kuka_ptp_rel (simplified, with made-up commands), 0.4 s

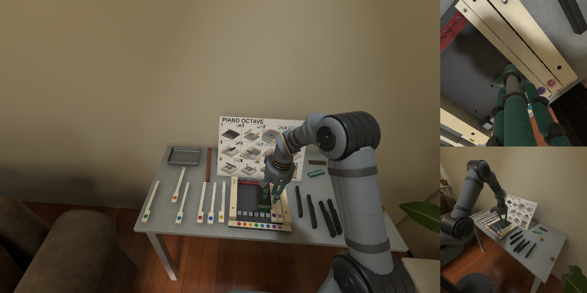R joints 45 -63 36 106 -11 43 7, 525 3 88, 1 0 -100, -1 -100 0, 33. Torso joints 739. Base. Camera 23 175 800, 74 6 -67, 8 -100 0

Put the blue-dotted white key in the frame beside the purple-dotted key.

PTP_REL {A1 -8.42, A2 -2.00, A3 0.90, A4 -2.63, A5 -0.40, A6 2.35, A7 9.08}
